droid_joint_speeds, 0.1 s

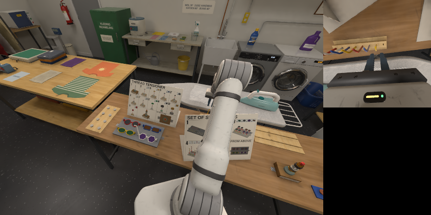R joints 35 46 80 0 53 -2, 583 -370 1012, 2 -1 -100, 56 83 1, 16. Torso joints 601. Base. Head -13 44. Camera 4 131 1637, 70 -16 -69, -22 -97 0

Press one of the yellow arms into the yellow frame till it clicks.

[0.00, 0.00, 0.00, 0.00, 0.00, 0.00, 0.85, 0.000, 0.000, 0.000, 0.00, 0.00, 0.00]
